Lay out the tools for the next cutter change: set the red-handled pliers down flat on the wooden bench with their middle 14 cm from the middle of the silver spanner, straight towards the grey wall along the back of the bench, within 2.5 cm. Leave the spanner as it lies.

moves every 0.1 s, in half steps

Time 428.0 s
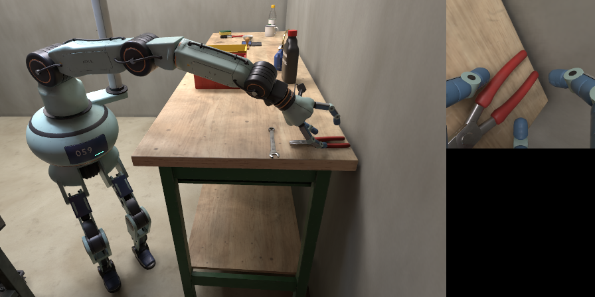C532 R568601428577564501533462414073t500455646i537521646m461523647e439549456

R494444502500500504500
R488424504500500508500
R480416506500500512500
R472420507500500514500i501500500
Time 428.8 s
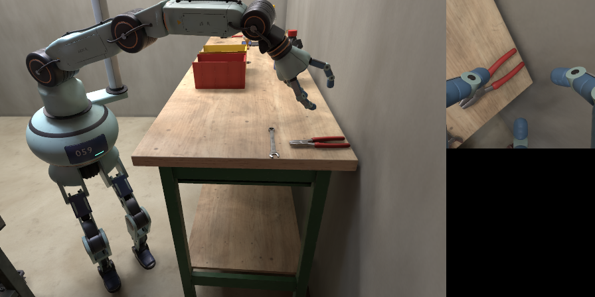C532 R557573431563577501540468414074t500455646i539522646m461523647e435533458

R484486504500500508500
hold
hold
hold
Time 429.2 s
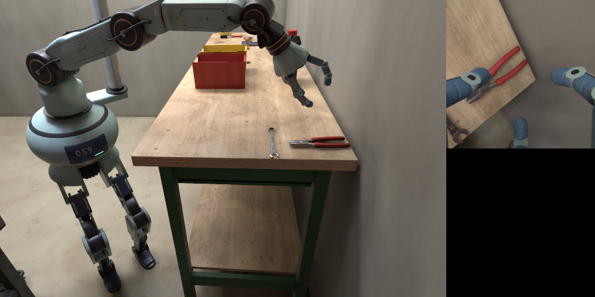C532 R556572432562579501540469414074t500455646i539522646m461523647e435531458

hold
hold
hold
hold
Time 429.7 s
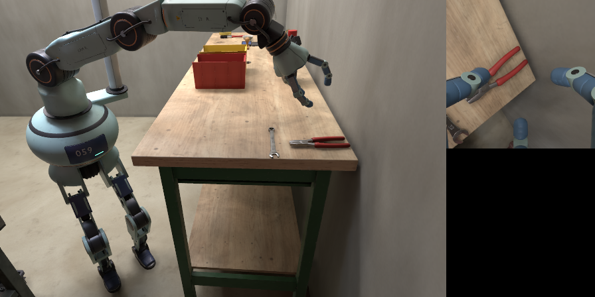C532 R556572432562579501540469414074t500455646i539522646m461523647e435531458

done
